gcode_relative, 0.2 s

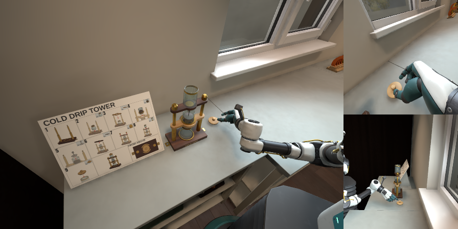R 399 -465 66, 76 -17 -63, -21 -98 1, 19, tips 15 23 124, 15 71 125, 6 44 75, -10 40 66, -22 39 59. Base. Camera 369 201 662, 33 -64 -69, -89 -46 1

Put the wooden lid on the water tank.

G91 G1 X9.5 Y-2.7 Z-9.2 A0.6 B0.1 C0.0 S19.1
